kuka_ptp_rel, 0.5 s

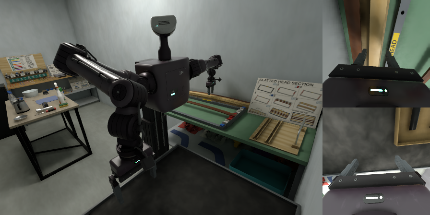R joints -4 124 -7 107 -69 29 111, 386 -474 1043, 0 0 -100, 0 -100 0, 110. L joints 113 88 88 47 75 15 -46, -101 755 882, 0 -1 -100, 2 -100 1, 57. Torso joints 734. Base. Camera 708 -632 1441, -69 60 -40, 68 72 -9

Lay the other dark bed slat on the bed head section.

R: PTP_REL {A1 0.16, A2 -0.02, A3 -0.08, A4 0.09, A5 -0.04, A6 -0.02, A7 0.00}
L: PTP_REL {A1 -0.77, A2 8.16, A3 0.19, A4 -17.71, A5 2.79, A6 1.68, A7 9.79}
